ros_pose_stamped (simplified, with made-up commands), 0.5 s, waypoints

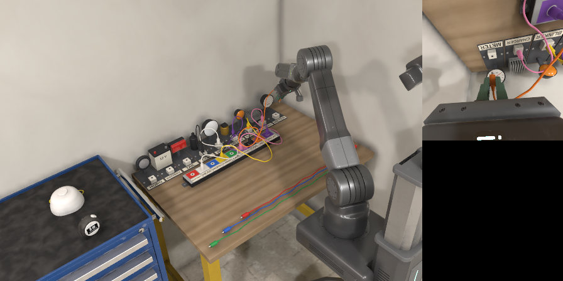R 739 -336 140, 58 -7 -81, 11 99 0, 13. Base. Camera -547 873 1205, 68 -42 -59, -58 -81 -9
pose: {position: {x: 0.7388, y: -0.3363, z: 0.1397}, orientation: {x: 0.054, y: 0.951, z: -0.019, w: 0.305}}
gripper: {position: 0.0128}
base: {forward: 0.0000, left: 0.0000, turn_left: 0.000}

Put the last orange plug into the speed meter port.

pose: {position: {x: 0.7609, y: -0.3396, z: 0.0745}, orientation: {x: 0.003, y: 0.932, z: -0.001, w: 0.364}}
gripper: {position: 0.0003}
base: {forward: 0.0001, left: 0.0000, turn_left: 0.000}
